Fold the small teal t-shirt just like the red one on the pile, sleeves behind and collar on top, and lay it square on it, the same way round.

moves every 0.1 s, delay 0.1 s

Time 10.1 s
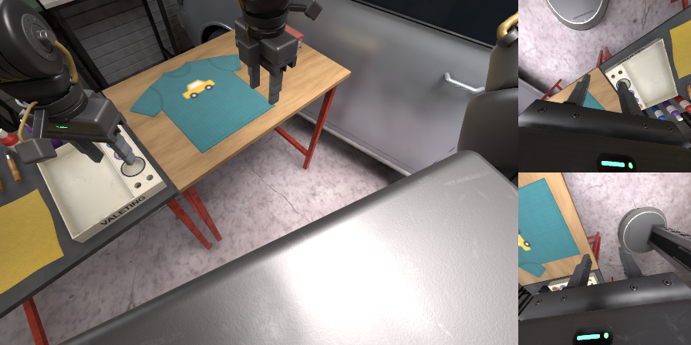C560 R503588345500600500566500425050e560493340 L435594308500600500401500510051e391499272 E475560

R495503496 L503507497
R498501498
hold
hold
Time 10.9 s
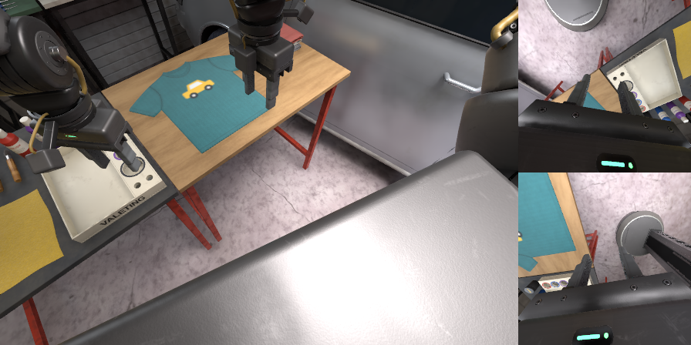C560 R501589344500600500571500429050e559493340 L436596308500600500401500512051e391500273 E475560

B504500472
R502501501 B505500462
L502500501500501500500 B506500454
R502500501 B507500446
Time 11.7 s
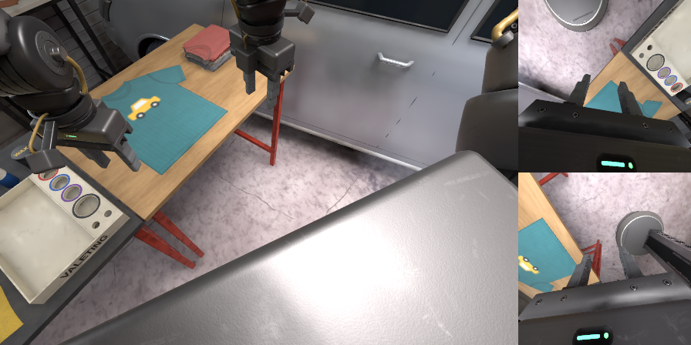C560 R502589344500600500571500429050e559493340 L436596308500600500401500513051e391500273 E475560

B510499419
L501499500 B511499417
B511499415
B511499413
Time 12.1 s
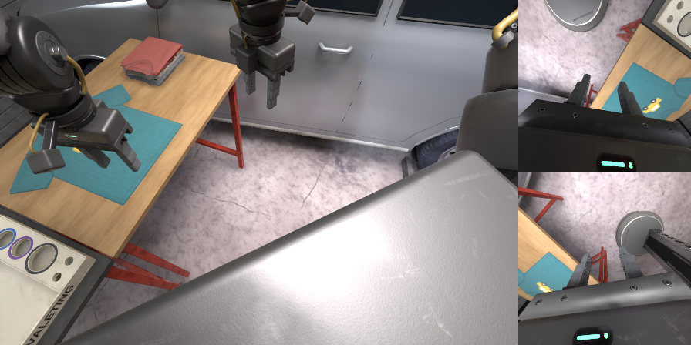C560 R502589344500600500570500429050e559493340 L436596308500600500401500513051e391500273 E475560

R501500500 B511499416
B511499417
B511499419
B510499424
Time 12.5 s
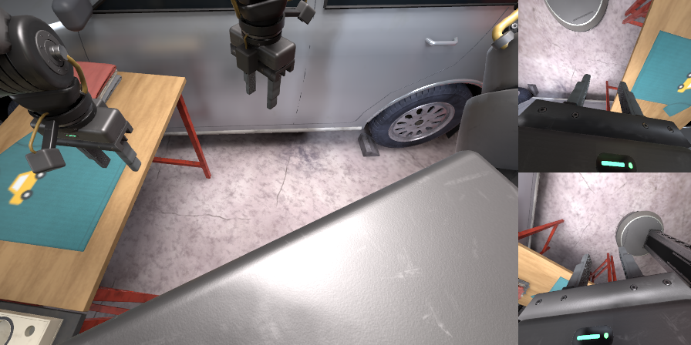C560 R502589344500600500571500429050e556493341 L436596308500600500401500513051e390500269 E475560

B509499429
B508499435
B507499442
R499500499 B506499450
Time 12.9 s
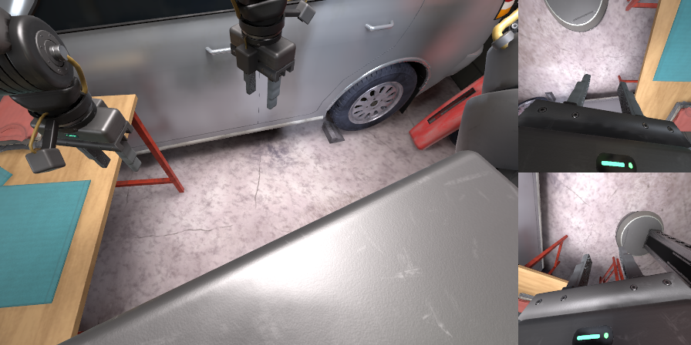C560 R502589344500600500571500429050e559493340 L436596308500600500401500513051e391500273 E475560

B505499458
L499500499 B505500467
R499499499 B503500476
B502500486
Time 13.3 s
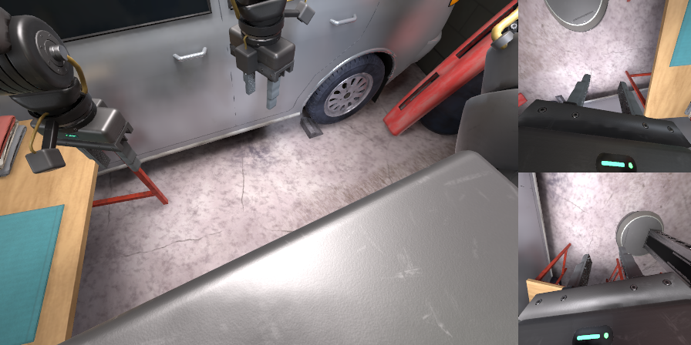C560 R502589344500600500571500429050e559493340 L436596308500600500401500513051e391500273 E475560

R498499499 L498500498 B502500494
L499500498 B506500499
B515500500
B526500501
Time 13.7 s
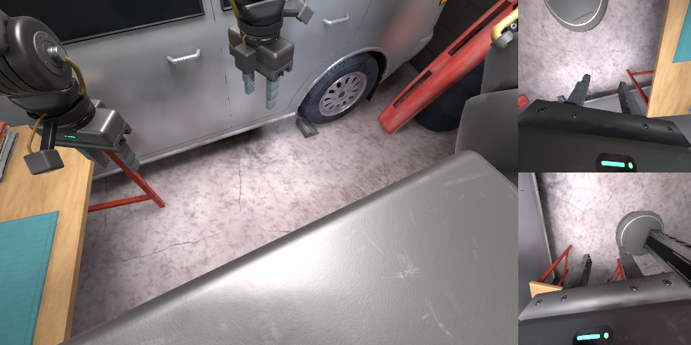C560 R501588344500600501571500429050e558493341 L436596308500600500401500513051e391500275 E475560

B536500502
B544500502
B553500502
B559500502
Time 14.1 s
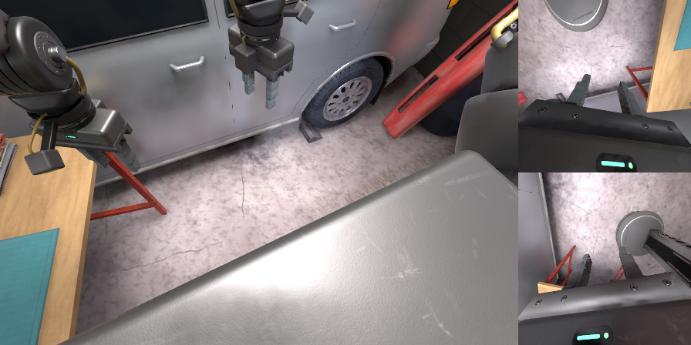C560 R501589344500600500571500429050e559493340 L436596307500600500401500513051e391500273 E475560

R500500500 B565500502
B567500501
B570500501
B572500501
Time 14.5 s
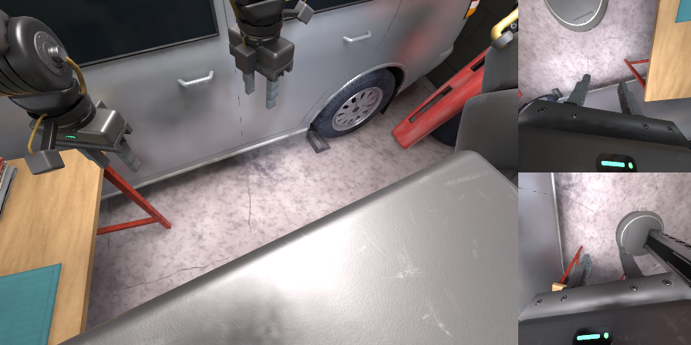C560 R502589344500600500571500429050e560493337 L436596307500600500401500513051e392500270 E475560

B573500501
B571500501
B567500500
B562500500
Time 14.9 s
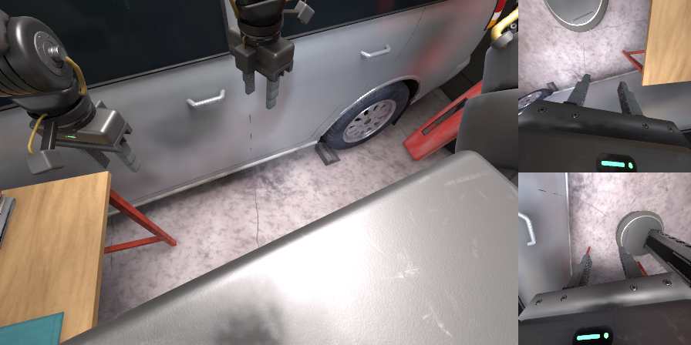C561 R502589344500600500570500429050e559493340 L436596307500600500401500513051e391500273 E475560

B556500500
B550500501
B540500500
B532500500
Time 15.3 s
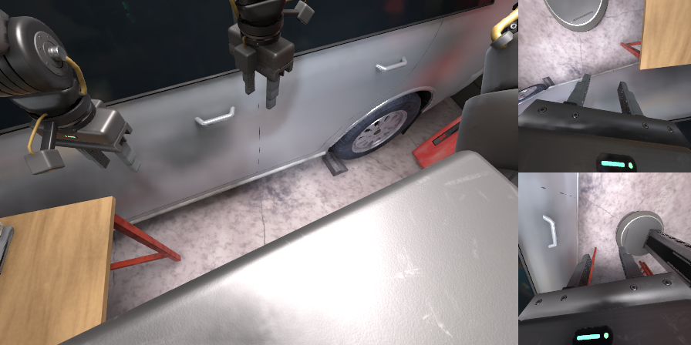C561 R502589344500600500570500429050e560493338 L436596307500600500401500513051e392500271 E475560

B522500500
B512500500
B504500501
B501500504
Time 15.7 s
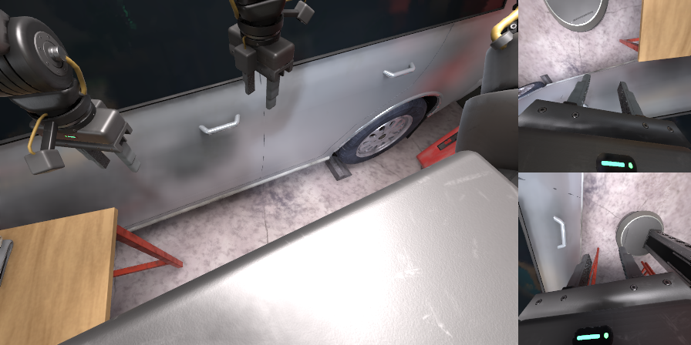C561 R502589344500600500570500429050e559493340 L436596307500600500401500513051e391500273 E475560

B501500510
B502500517
B503500524
R498501501 B503500531
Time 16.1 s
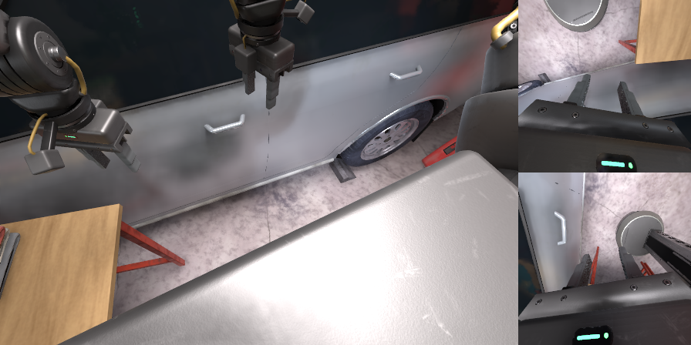C560 R501589344500600500571500429050e560493340 L436596307500600500401500513051e391500274 E475560

L499500499500499500500 B504500537
R499499498 L499499498 B505500543
B506500548
R499500500500499500500 B506500554
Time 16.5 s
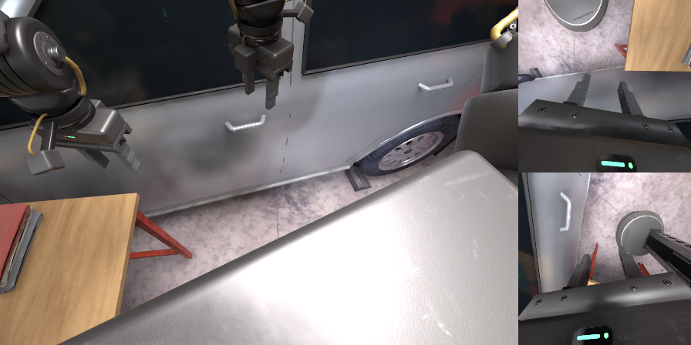C560 R501588344500600500571500429050e558493340 L435596307500600500401500512051e390500273 E475560

B506500558
R499500500 B507500563
B508501568
B509501572
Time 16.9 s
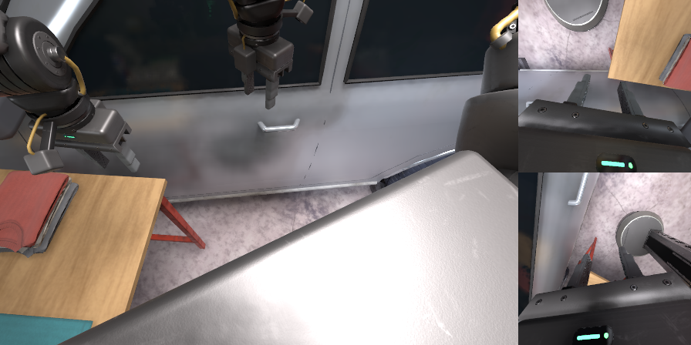C560 R501589344500600500571500430050e558493340 L435596307500600500401500512051e390500273 E475560

B509501574
B509501577
L500500499 B509501582
B510501584
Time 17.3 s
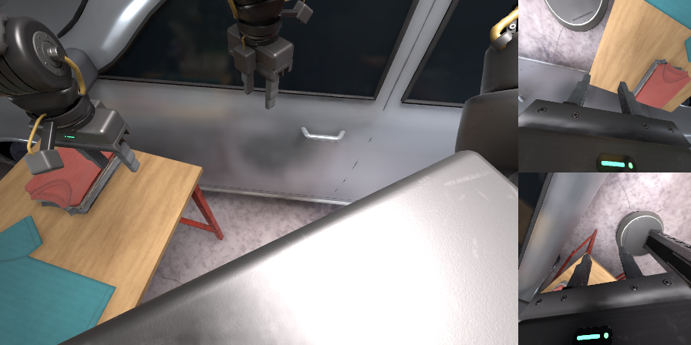C560 R501589344500600500571500430050e562493338 L436596307500600500401500512051e392500276 E475560

R499499499 B510501587
B510501588
B510501588
B510501589
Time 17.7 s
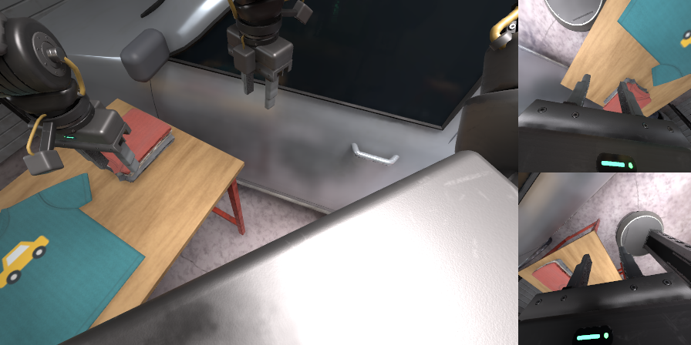C560 R501589344500600500571500430050e562493338 L436596307500600500401500512051e393500276 E475560

B510501591
B511501592
B511501589
B510501589
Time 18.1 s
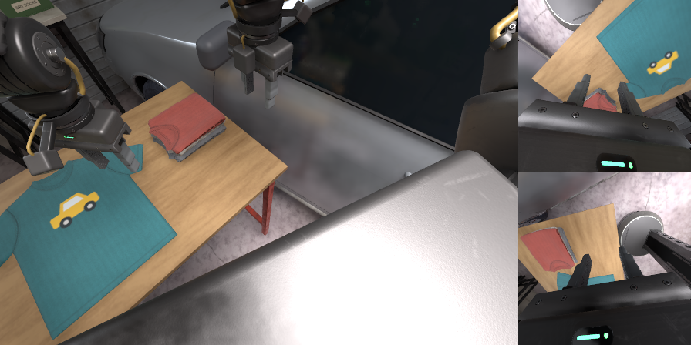C560 R501589344500600500571500430050e558493340 L435596307500600500401500512051e391500273 E475560

B510501587
B510501586
B510501583
B509501581
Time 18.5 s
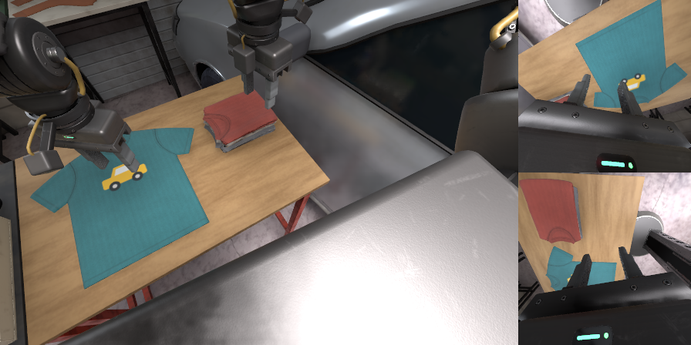C560 R501589344500600500571500430050e558493340 L435596307500600500401500512051e390500273 E475560

B509501576
B508501574
R501500499 B508501568
B507501564
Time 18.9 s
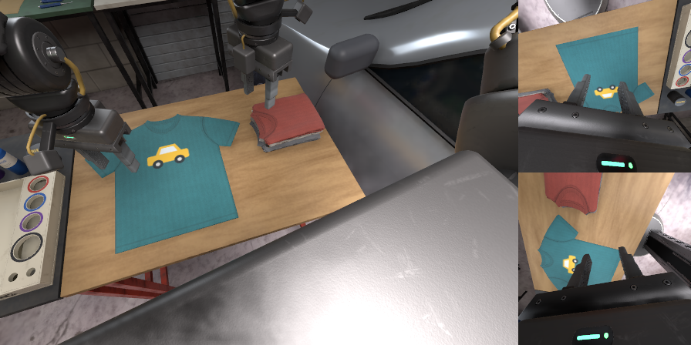C560 R501589344500600500571500430050e558493340 L436596307500600500401500512051e391500273 E475560

B507501560
B506501556
B506501550
B505501545
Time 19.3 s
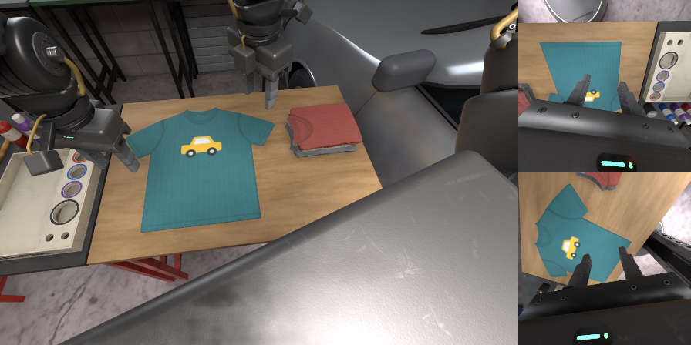C560 R501589344500600500571500430050e559493340 L436596307500600500401500512051e391500273 E475560

L501499500 B504501540
B504501533
B503501527
R502500500 L501500501 B502501521
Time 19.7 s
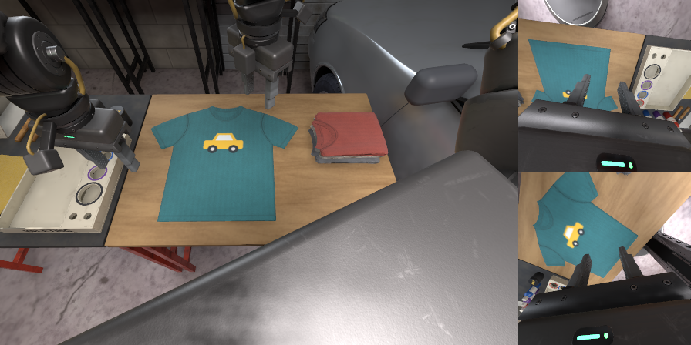C560 R501589344500600500571500430050e560493340 L436596307500600500401500512051e391500274 E475560

B501501516
B501501509
hold
L501500500
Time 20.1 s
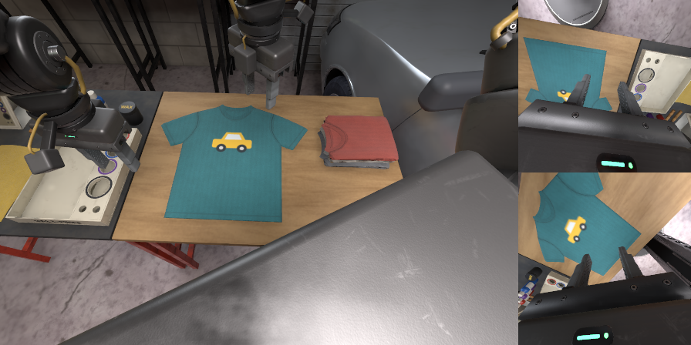C560 R501589344500600500571500430050e559493340 L436596308500600500401500512051e391500273 E475560

hold
hold
hold
B500500500
B503500509
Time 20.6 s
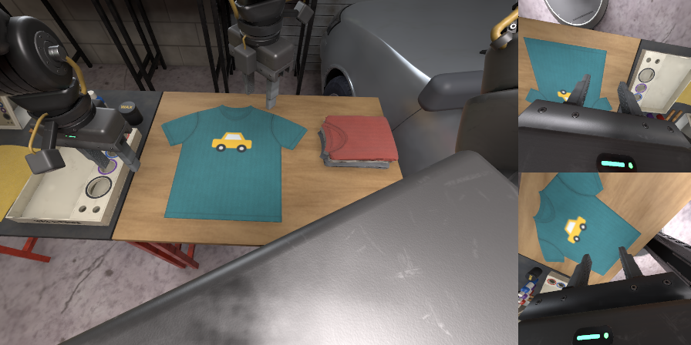C560 R501589344500600500571500430050e559493340 L436596308500600500401500512051e391500273 E475560

B509500525
B516501542
R495501501 B519501548
L495502501 B518501543
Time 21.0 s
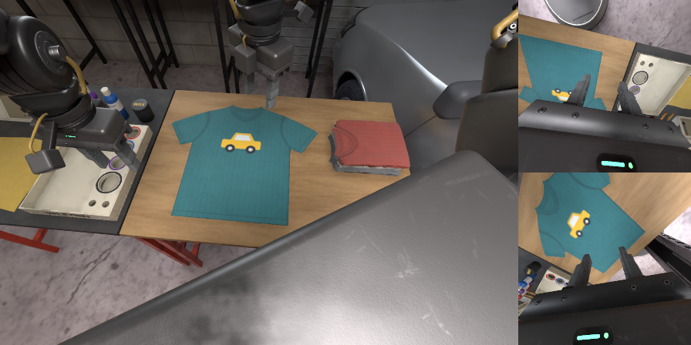C560 R501588344500600500571501430050e558493341 L435596308499600500401499512051e390500274 E475560

B511500526
hold
R507498497 L507497497
L506497498
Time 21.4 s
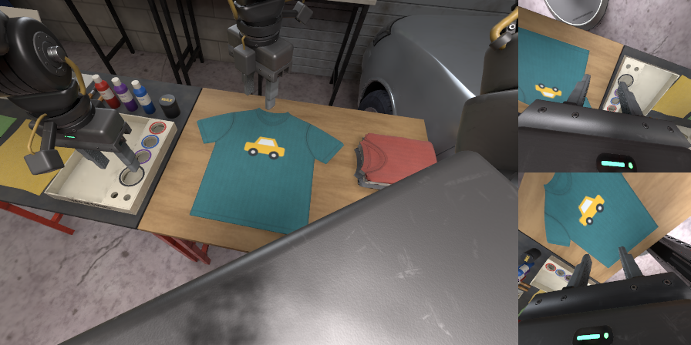C560 R501589344501600500571499430050e560493340 L436597307500600500401500512051e392500273 E475560

hold
hold
hold
hold
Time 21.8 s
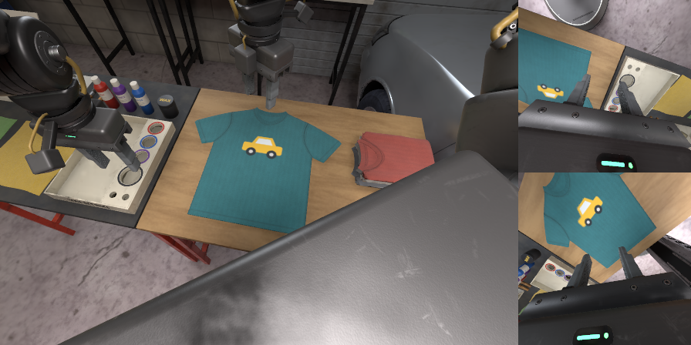C560 R501589344500600500571500430050e559493340 L436596307500600500401500512051e391500273 E475560

hold
hold
hold
hold
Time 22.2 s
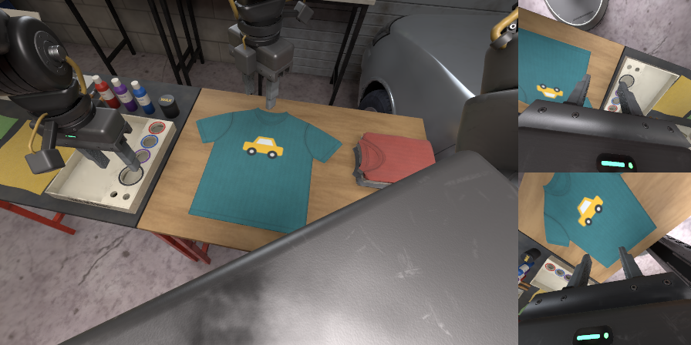C560 R501589344500600500571500430050e558493340 L436596308500600500401500512051e390500273 E475560

R498504510500498500500 L504503501
R498510520501495499500 L512506501500501500500
R497517534502492499500 L521511502500502500500
R495523543502489499500e488524516 L525516502500502500500
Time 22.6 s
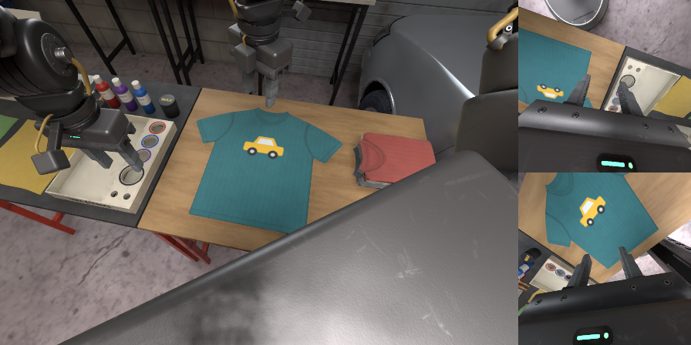C560 R501591349501600501574500433050e557496343 L439598308500600500401500513051e394501277 E475560

R493527547502488499500e488530519 L526520503500503500500
R493529545503488499500e488534520 L524521503
R493530543503487499500e486532517 L524523502500503500500
R494530540503487499500e487533515 L522525500
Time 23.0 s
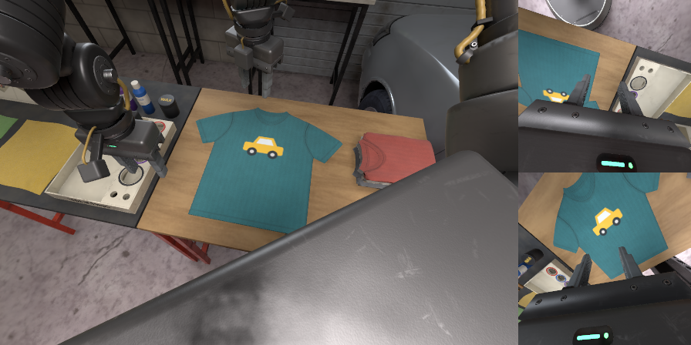C560 R498602366502600504584500445050e551508349 L448605309500600500401500516051e402506284 E475560

R494532538503488499500e486533513 L522527500500503499500
R493534536503488499500e485532511 L520529500500503499500
R493535534503488499500e485532510 L518530500500503500500
R493535532503487499500e486534509 L517532500500502500500
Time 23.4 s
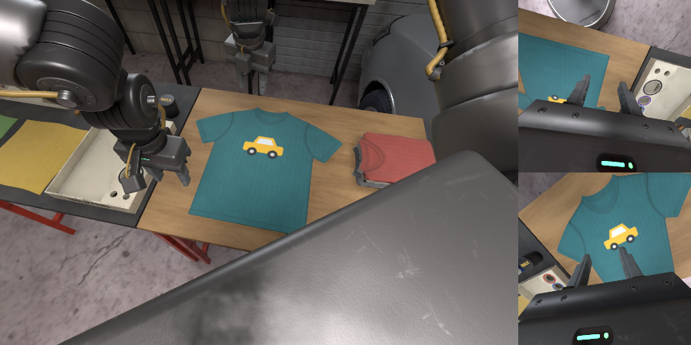C560 R496614381502600507592500460050e545521354 L457616309500600500402500520051e408515292 E475560

R493536529504487499500e487538509 L516533499500502500500
R493537527504487499500e485536506 L515534499500503500500
R493538524503488499500e485534504 L513534498501503500500
R492538523503488499500e485537503 L512536497501503499500
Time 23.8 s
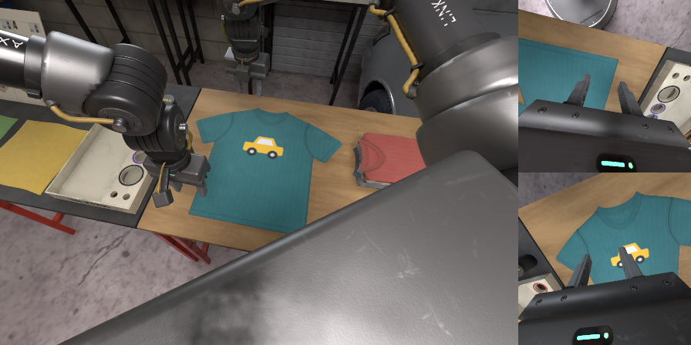C560 R494627391503599511597500475050e541532357 L462628309500600499403500522051e413523297 E475560

R491539520502491500500 L510536497
R492541518502494500500 L510539497500501500500e507544510
R492543515501497500500e479540497 L509542497e501555508
R493544513e479543494 L507545497e499559506
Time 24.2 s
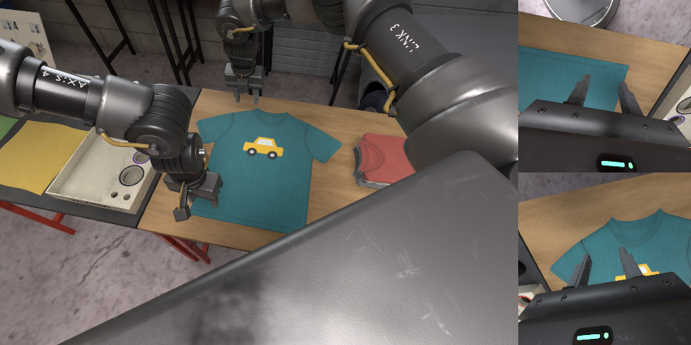C560 R491643399502599513599500487050e534546357 L467643308500600500403500525051e418536301 E475560

R494538509 L504540498
R495528506 L503530498e499540499
R497514503 L502515499e497526498
R500506501 L501506498e496514498
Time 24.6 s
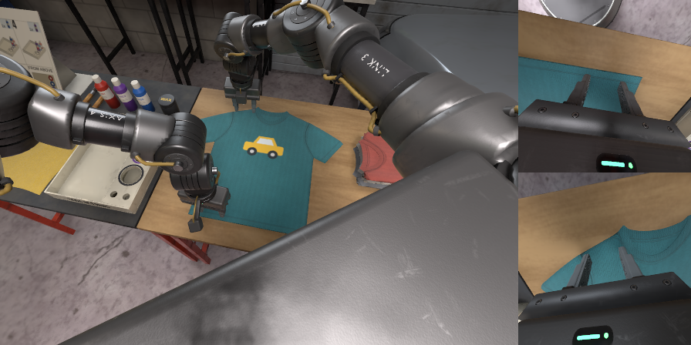C560 R488658403502599513599499488050e525561353 L469658307500600500403500525051e417558302 E475560

Le500501500
hold
hold
hold
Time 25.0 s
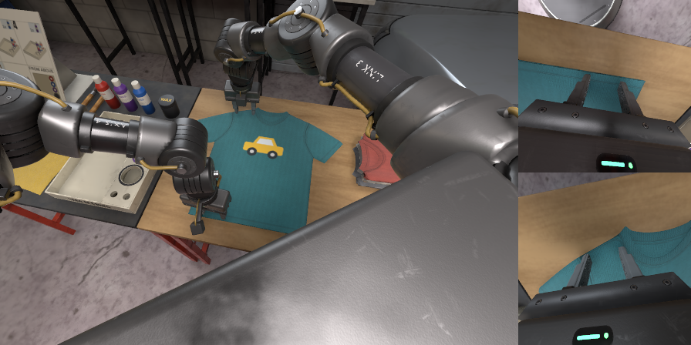C560 R488658404502599514599500488050e525561354 L469659307500600500403500525051e417558302 E475560

hold
R500500499 L500500500
R500503500 L500503500
R500506501 L500506500
R500508501 L500507500
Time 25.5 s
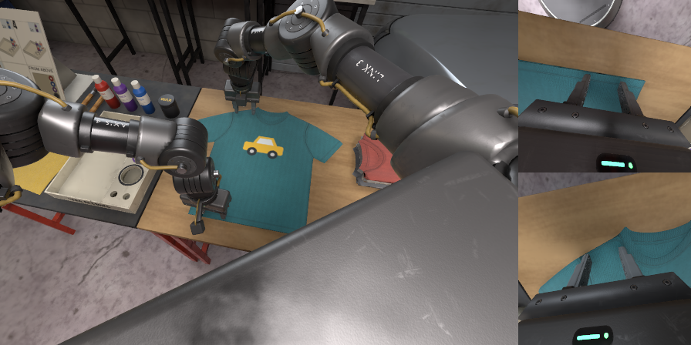C560 R488659404502599514599500488050e525562354 L469660307500600500403500525051e417559302 E475560

R500506501 L500506500
R500505500
hold
R500504500
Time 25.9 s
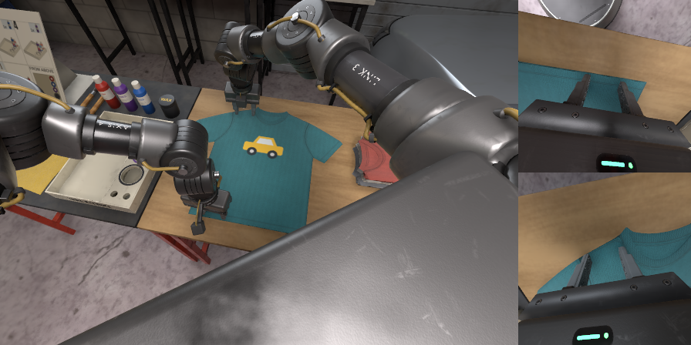C560 R488660404502599514599500488050e524564354 L469661307500600500403500525051e417560303 E475560

L500503500
hold
hold
R500503500
L500502500
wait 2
R500503500500500500496 L500502500500500500495
L500503500
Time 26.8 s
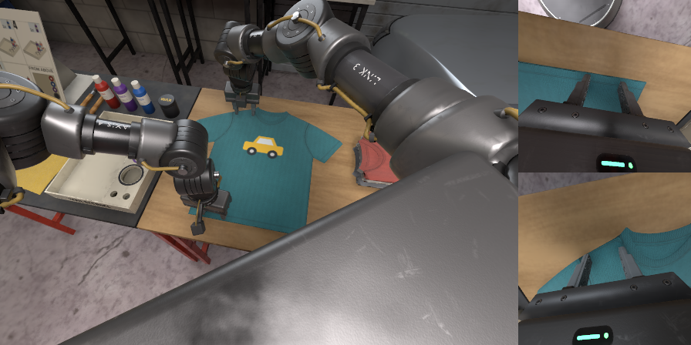C560 R488660404502599514599500488050e524563354 L469660307500600500403500525051e417560302 E475560

hold
hold
R501504500500500500495 L500502500499500500496
hold
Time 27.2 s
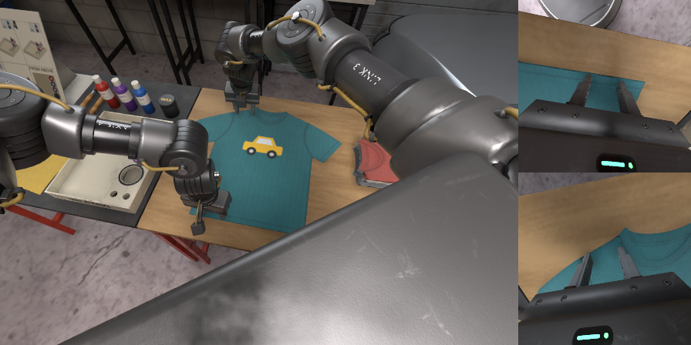C560 R488660404502599514599500488041e524563354 L469660307500600500403500525042e417560302 E475560

R501503500500500500496 L500503501500500500496
hold
R500504500500500500496 L499503500500500500495
hold
